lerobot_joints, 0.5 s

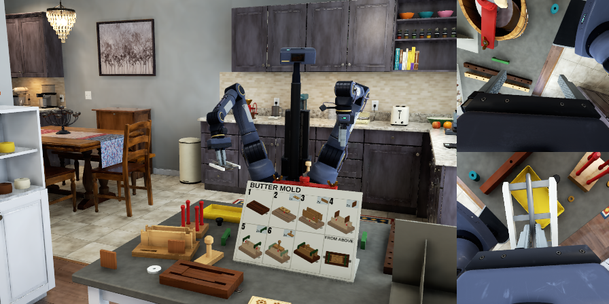R joints -13 -10 -26 117 -10 59 -56, 342 -304 240, 22 21 -95, 70 -71 0, 11. L joints -6 6 7 82 -20 96 -74, 400 249 379, 0 0 -100, -100 -7 0, 110. Torso joints 481. Base. Camera 2261 247 669, -95 -26 -18, -26 97 0
{"right_j1.pos": -12.8, "right_j2.pos": -10.5, "right_j3.pos": -25.8, "right_j4.pos": 116.6, "right_j5.pos": -10.2, "right_j6.pos": 59.3, "right_j7.pos": -55.6, "right_grip.pos": 10, "left_j1.pos": -6.1, "left_j2.pos": 6.0, "left_j3.pos": 7.2, "left_j4.pos": 82.3, "left_j5.pos": -20.3, "left_j6.pos": 96.1, "left_j7.pos": -73.9, "left_grip.pos": 100, "t1.pos": 480.6, "forward.pos": 0.0, "left.pos": 0.0, "turn_left.pos": 0.0}

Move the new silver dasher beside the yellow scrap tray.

{"right_j1.pos": -8.9, "right_j2.pos": 1.4, "right_j3.pos": -48.2, "right_j4.pos": 123.5, "right_j5.pos": 0.8, "right_j6.pos": 51.6, "right_j7.pos": -120.5, "right_grip.pos": 0, "left_j1.pos": -6.1, "left_j2.pos": 5.9, "left_j3.pos": 7.2, "left_j4.pos": 82.4, "left_j5.pos": -20.3, "left_j6.pos": 96.1, "left_j7.pos": -73.8, "left_grip.pos": 100, "t1.pos": 480.7, "forward.pos": 0.1, "left.pos": 0.0, "turn_left.pos": 0.0}
